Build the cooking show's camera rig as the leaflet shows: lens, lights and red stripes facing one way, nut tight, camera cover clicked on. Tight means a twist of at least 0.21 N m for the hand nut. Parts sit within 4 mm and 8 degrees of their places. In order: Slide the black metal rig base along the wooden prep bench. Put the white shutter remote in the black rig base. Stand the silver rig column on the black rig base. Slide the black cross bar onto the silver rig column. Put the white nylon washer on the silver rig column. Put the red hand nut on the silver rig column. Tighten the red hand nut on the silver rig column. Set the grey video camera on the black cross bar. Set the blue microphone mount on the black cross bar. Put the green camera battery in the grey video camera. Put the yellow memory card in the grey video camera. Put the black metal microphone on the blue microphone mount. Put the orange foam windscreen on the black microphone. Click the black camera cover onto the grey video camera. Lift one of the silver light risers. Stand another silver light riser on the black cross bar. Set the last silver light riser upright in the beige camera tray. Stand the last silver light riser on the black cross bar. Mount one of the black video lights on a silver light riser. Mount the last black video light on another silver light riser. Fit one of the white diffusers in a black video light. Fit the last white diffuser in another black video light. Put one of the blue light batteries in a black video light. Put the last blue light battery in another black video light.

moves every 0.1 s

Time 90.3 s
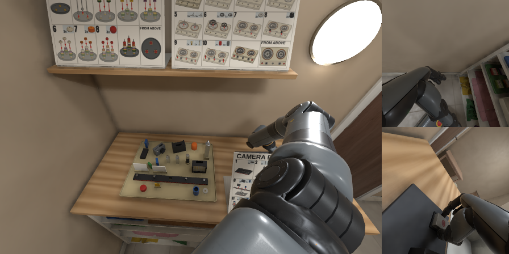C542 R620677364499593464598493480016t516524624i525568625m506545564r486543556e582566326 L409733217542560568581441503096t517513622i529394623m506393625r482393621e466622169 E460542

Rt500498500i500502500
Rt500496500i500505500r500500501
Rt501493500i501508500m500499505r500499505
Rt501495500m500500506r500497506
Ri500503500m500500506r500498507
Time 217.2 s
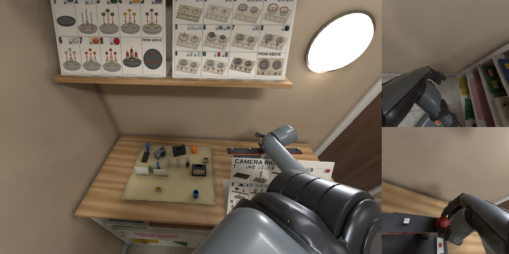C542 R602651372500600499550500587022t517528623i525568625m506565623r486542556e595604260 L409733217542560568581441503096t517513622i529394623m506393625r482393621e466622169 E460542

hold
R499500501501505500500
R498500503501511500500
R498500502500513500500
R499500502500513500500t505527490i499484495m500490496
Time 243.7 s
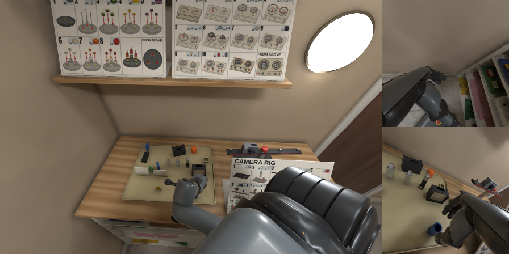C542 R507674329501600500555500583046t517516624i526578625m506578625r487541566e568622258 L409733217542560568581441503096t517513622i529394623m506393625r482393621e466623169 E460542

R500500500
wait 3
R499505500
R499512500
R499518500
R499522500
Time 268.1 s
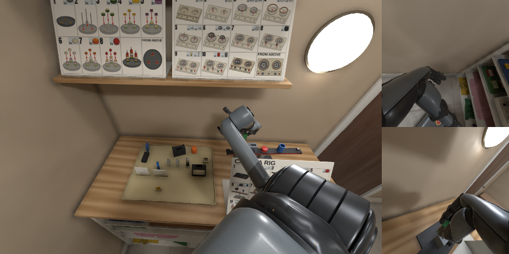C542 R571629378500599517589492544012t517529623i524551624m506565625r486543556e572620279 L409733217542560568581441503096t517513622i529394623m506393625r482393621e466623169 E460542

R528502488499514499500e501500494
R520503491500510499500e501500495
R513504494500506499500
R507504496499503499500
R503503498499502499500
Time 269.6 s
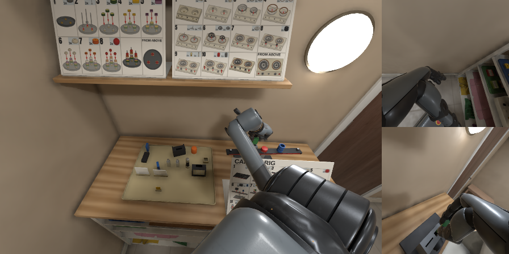C542 R582632373504599515596492528012t517530623i524551624m506565625r486543556e572620276 L409733217542560568581441503096t517513622i529394623m506393625r482393621e466623169 E460542

R498504500
R499504500501500499500
R500504500
R500504500
R500504500
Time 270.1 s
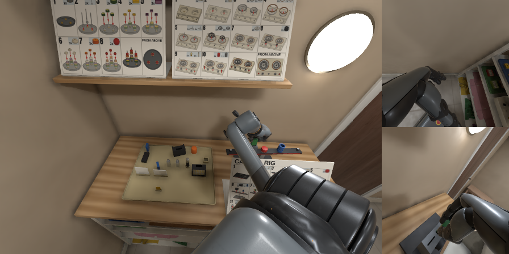C542 R582634373506599516595490528012t517530623i524551624m506565625r486543556e572620275 L409733217542560568581441503096t517513622i529394623m506393625r482393621e466623169 E460542

R500504500
R500505500
R500505500
R500505500
R500505500
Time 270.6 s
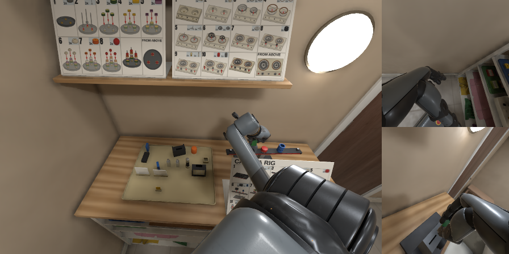C542 R582636373506599516595490528012t517530623i524551624m506565625r486543556e572621274 L409733217542560568581441503096t517513622i529394623m506393625r482393621e466623169 E460542

R500506500
R500506500
R500505500
R500504500
R500505500
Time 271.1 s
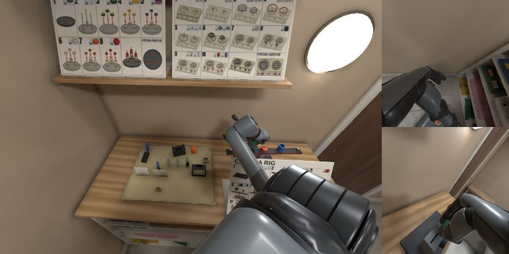C542 R582639373506599516595490528012t517530623i524551624m506565625r486543556e571621273 L409733217542560568581441503096t517513622i529394623m506393625r482393621e466623169 E460542

R500505500
R500504500
R500500500
hold
hold
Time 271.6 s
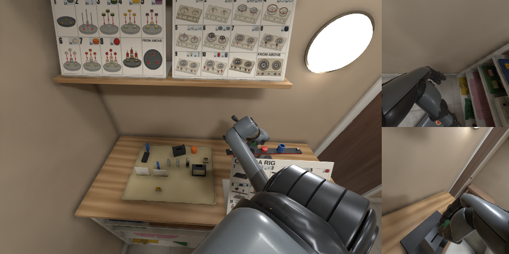C542 R582640373506599516595490528012t517530623i524552624m506565625r486543556e571621273 L409733217542560568581441502096t517513622i529394623m506393625r482393621e466623169 E460542

hold
hold
hold
Rt500511498i500499500m500490496
Rt500505499m500495498
Rt500499500i500500499m500501500
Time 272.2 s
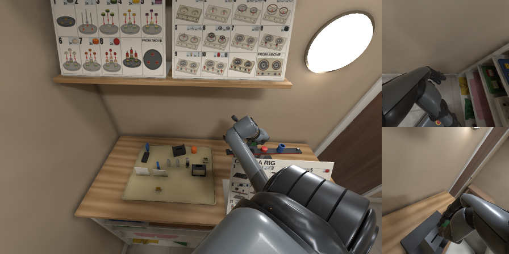C542 R582640373506599516595490528013t517529623i524552624m506565625r486543556e571621273 L409733217542560568581441503096t517513622i529394623m506393625r482393621e466623169 E460542

Ri500501500
Rt500498500i500502500m500501500
Rt500498500i500503500m500502500
Rt500496500i500505500m500504500
Rt500489500i502517500m500510499r500498504
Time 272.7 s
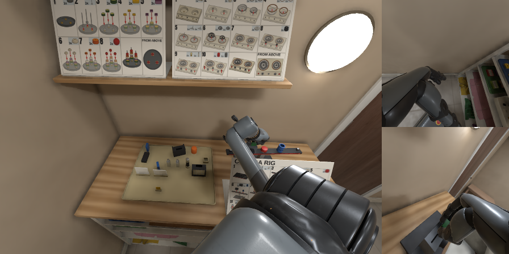C542 R582640373506599516595490528018t517527623i524555623m506569625r486543556e571621273 L409733217542560568581441503096t517513622i529394623m506393625r482393621e466623169 E460542

Rt500487500i502518501m500508500r500499505
Rt500487500m500503500r500500507
Rt500490500i501507501m500498500r500499506
Rr500499505
Rm500499500r500499503
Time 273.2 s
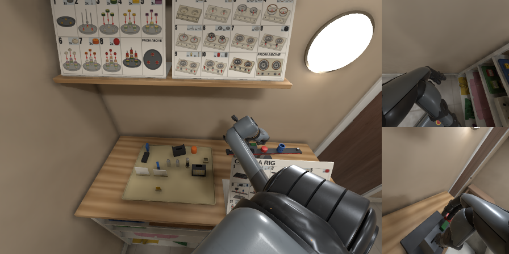C542 R582640373506599516595490528044t517514623i526573625m506574625r487541565e571621273 L409733217542560568581441503096t517513622i529394623m506393625r482393621e466623169 E460542

R500495500t499498500
R500487500t499499501r500500501
R495479500500499500500t500504501
R489474498499497500500t500507501
R476484497498493501500t500507500
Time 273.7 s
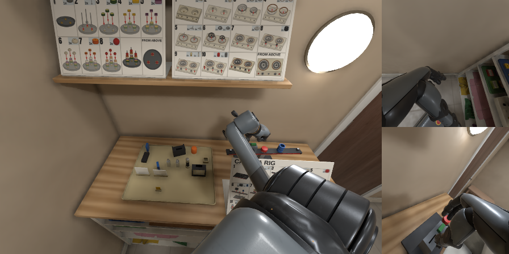C542 R579632373505599516595490530043t517515624i526574625m506574625r487540567e571621275 L409733217542560568581441503096t517513622i529394623m506393625r482393621e466623169 E460542

R461501496498489501500t500502500i500498500m500499500e496502498
R453513495498487501500t500505500i499494500m500495500e495503494
R452517494498487501500t500510500e493504493
R452518494498487501500t500511500i499494500m500495500e492504495
R452518494498487502500t500506500i500495500m500495500e492504497
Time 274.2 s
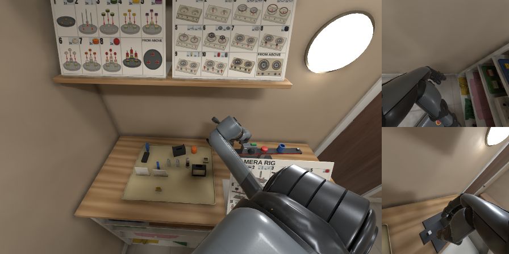C542 R558637371501599513587493549029t517524624i525568625m506570625r487540567e568623273 L409733217542560568581441503096t517513622i529394623m506393625r482393621e466623169 E460542

R451518494497487502500t500500499i500498500m500499500e491504498
R452518494497487501500t500505498i500496499m500497499r500500499e490503500
R452518493498487501500t500502500i500499500m500497500r500499500e491503500
R452518492498487501500t500504499i500497499m500497499r500500499
R453518489497487501500t501507499i500496499m500497499r500500498
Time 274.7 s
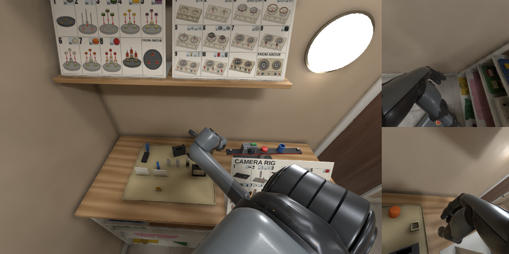C542 R528648367497600508570497571018t517530623i525563625m506564624r487540566e562625273 L409733217542560568581441503096t517513622i529394623m506393625r482393621e466623169 E460542

R453518487497487501500t500499500i500501500m500499500r500500501
R454518485498487500500m500500501r500500501
R455518482498487500500m500501501e493502501
R455518480497487501500
R456518480497487501500
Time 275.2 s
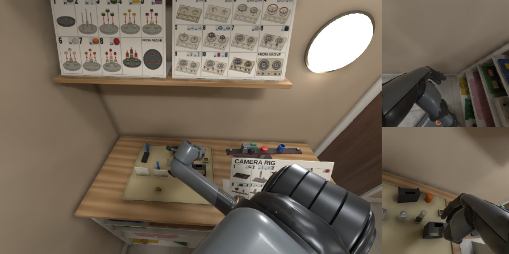C542 R503658358496600502550501586018t517530623i525564624m506564625r487540567e557626274 L409733217542560568581441503096t517513622i529394623m506393625r482393621e466623169 E460542

R456518480498486500500
R456518480498486500500
R456518480497487500500e486501505
R456518480497487499500e485501507
R456518481498487499500e485501510
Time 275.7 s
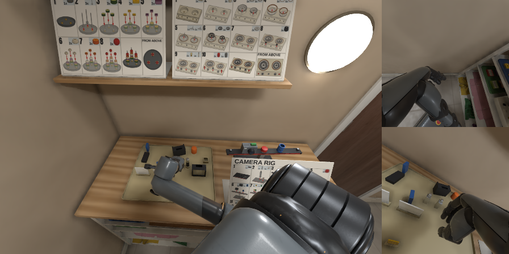C542 R478668347498600496527505596019t517529623i525564624m506564625r487540567e549627276 L409733217542560568581441503096t517513622i529394623m506393625r482393621e466623169 E460542

R458518481498487500500e488499517
R464515483498489500500e489498515
R471512486498491500500e487499508
R479509490499493500500
R487505494499496500500
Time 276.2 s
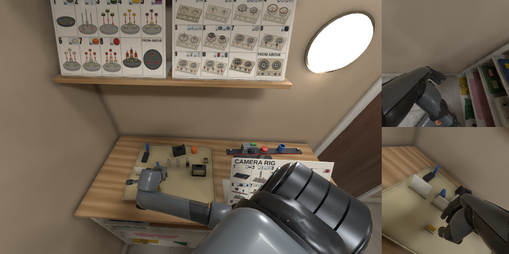C542 R460676339500600493508507599019t517529623i525564625m506564625r487540567e542627282 L409733217542560568581441503096t517513622i529394623m506393625r482393621e466623169 E460542

R493502497
R497501498500499501500
hold
R500500500
hold
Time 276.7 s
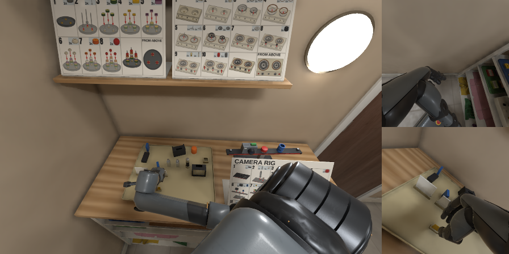C542 R458677338500600492506508600019t517529623i525564625m506564625r487540567e540627282 L409733217542560568581441503096t517513622i529394623m506393625r482393621e466623169 E460542

hold
hold
R500505500500500499500
R500510500500499499500
R499516500
R500519500e501499507
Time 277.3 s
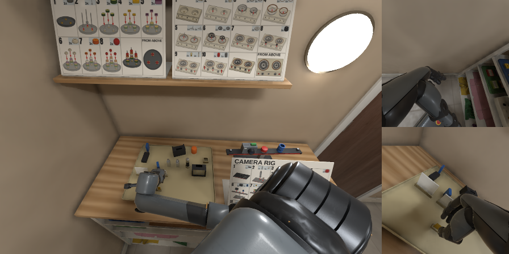C542 R458680338501600492505507600019t517529623i525564625m506564625r487540567e540627282 L409733217542560568581441503096t517513622i529394623m506393625r482393621e466623169 E460542

R500517500e501499508
R500512501
R500506500
hold
hold
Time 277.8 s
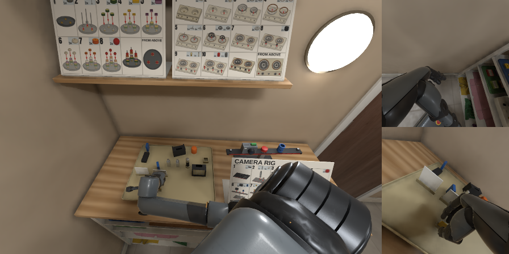C542 R458686338501600493505507600019t517529623i525564625m506564625r487540567e540627284 L409733217542560568581441503096t517513622i529394623m506393625r482393621e466623169 E460542

Rt500502500i500498500m500497500
Rt500504500i500496500m500495500
Ri500495500m500495500
Rt500504500i500495500m500495500
Rt500503500i500495500m500495500
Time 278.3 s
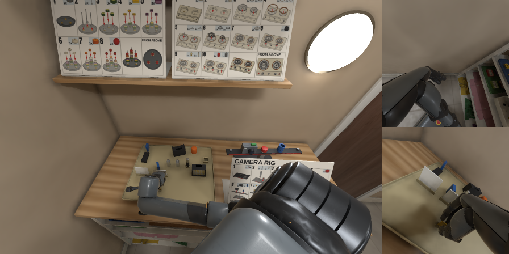C542 R458686338501600493505507600010t517533623i525560625m506559625r487540567e540627284 L409733217542560568581441503096t517513622i529394623m506393625r482393621e466623169 E460542

Rt500503500i500495500m500495500
Rt500503500i500495500m500495500
Rt500503501i500495500m500496500
Rt500503501i500496500m500497500
Rt500501499i500498499m500498499
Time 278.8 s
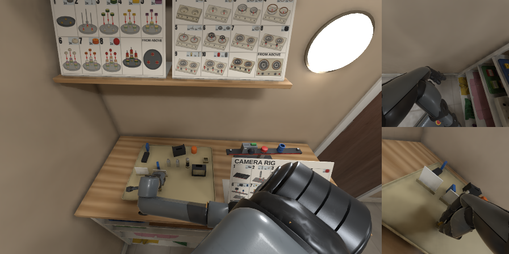C542 R458686338501600493505507600000t517536624i524554625m506553625r487540567e540627284 L409733217542560568581441503096t517513622i529394623m506393625r482393621e466623169 E460542

Rt501508497i500497498m500496498r500500498
Rt502513494i500494497m500494496r500500497
Rt502515494i499493497m500493496
Rr500500497
Rr500500497
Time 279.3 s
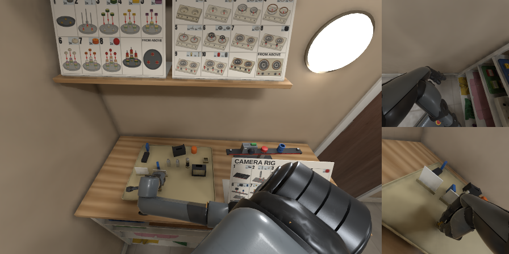C542 R458686338501600493505507600000t517538623i524553624m506552624r487540564e540627284 L409733217542560568581441503096t517513622i529394623m506393625r482393621e466623169 E460542

R500498500
R500496500r500500497
R500494500500500499500
R500492500
R499492500r500501498
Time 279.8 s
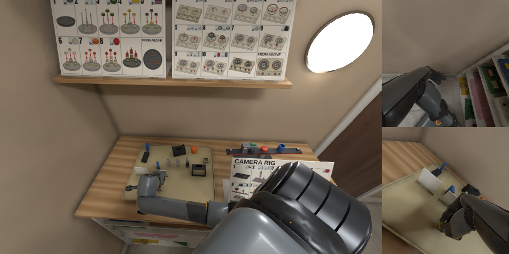C542 R458684338501600493505507600000t517538623i524553624m506552624r487540560e540627284 L409733217542560568581441503096t517513622i529394623m506393625r482393621e466623169 E460542

R500493499
hold
Rr500501498
hold
hold
hold
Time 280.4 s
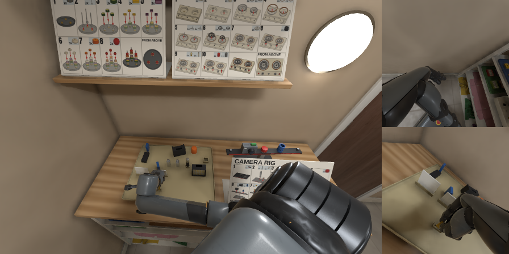C542 R458682338501600493505507600000t517539622i524553624m506551624r487542556e540627284 L409733217542560568581441503096t517513622i529394623m506393625r482393621e466623169 E460542

R501492501
R504484502
R513479506
R523478510501499500500
R533478515e529496503
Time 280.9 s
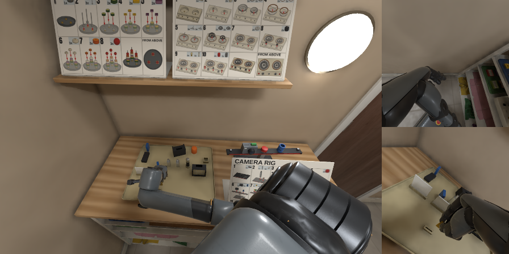C542 R463674340501600493504507600000t517539622i524553624m506551624r487542556e546626284 L409733217542560568581441502096t517513622i529394623m506393625r482393621e466623169 E460542

R540480520501500500500e533494504
R543481523502500499500
R543481524
R542480525502499500500
R541481526502499500500
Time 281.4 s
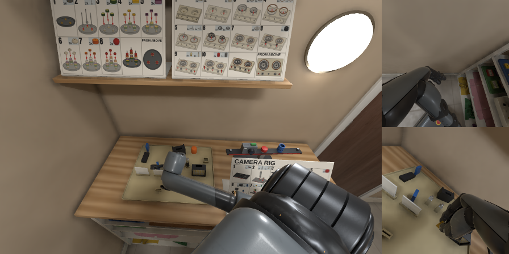C542 R486663352501600496504504600000t517539622i524553624m506551624r487542556e563622284 L409733217542560568581441502096t517513622i529394623m506393625r482393621e466623169 E460542

R541482527502500499500e528488505
R542482527e527486505
R543482525501500499500
R544482523502500499500
R546482519502500500500
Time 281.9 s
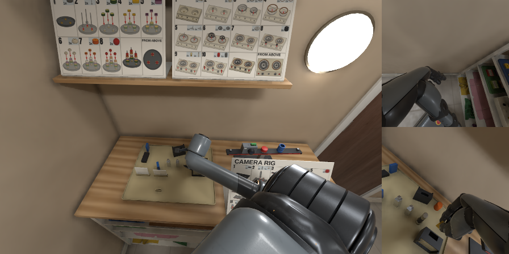C542 R510653366502600499503501600000t517539622i524553624m506551624r487542556e578615284 L409733217542560568581441503096t517513622i529394623m506393625r482393621e466623169 E460542

R547482516502499500500
R548482513502499499500e528482489
R549482510502500499500e527481486
R549482506502500500500e525481482
R549481503502500500500
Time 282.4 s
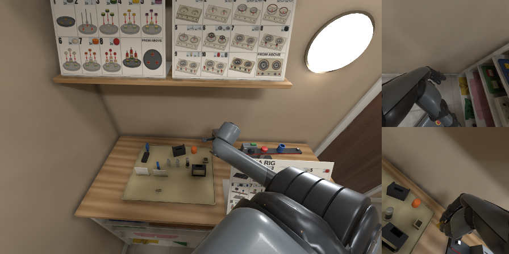C542 R536643373502600502502498600000t517539622i524553624m506551624r487542556e592605277 L409733217542560568581441503096t517513622i529394623m506393625r482393621e466623169 E460542

R549480501502500499500
R549481500t501513496i499492497r500501500
R548482501502500499500
R546484502
R540491502501500500500
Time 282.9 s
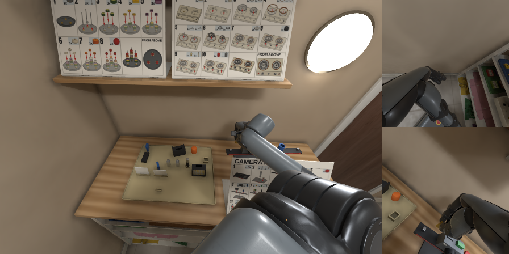C542 R563632373503600505502494600000t517539623i524553624m506552624r486543556e601596265 L409733217542560568581441502096t517513622i529394623m506393625r482393621e466623169 E460542

R532498502501500500500
R521503501
R511506500
R504506501
R501503501
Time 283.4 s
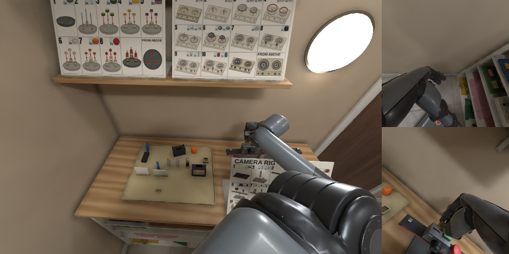C542 R573634374503600506502494600000t517539623i524553624m506552624r486543556e602594261 L409733217542560568581441503096t517513622i529394623m506393625r482393621e466623169 E460542

R500501500
hold
R500501500
hold
R500500500
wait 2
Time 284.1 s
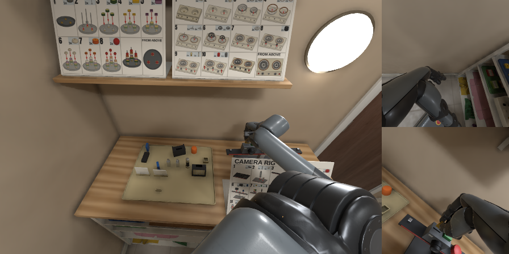C542 R573634374503600506502494600000t517539623i524553624m506552624r486543556e602595261 L409733217542560568581441503096t517513622i529394623m506393625r482393621e466623169 E460542

R500501499501498500500
R500503497503494501500
R500504497503494501500
R501505498
R500505500
